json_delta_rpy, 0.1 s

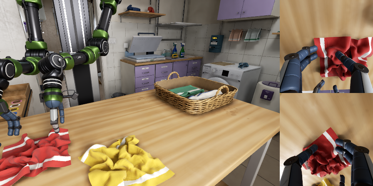R 537 -359 938, 3 5 -100, -86 50 1, 46, tips 0 -31 145, 12 31 146, -12 31 146. L 539 -198 939, -1 -6 -100, 99 -15 0, 46, tips 0 32 146, 12 -31 147, -12 -31 147. Base. Camera 1123 -159 1263, -81 46 -36, 50 87 0

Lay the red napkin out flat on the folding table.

{"right": {"position": {"x": 0.7, "y": 0.6, "z": -5.0}}, "left": {"position": {"x": 0.9, "y": 0.5, "z": -5.1}}}
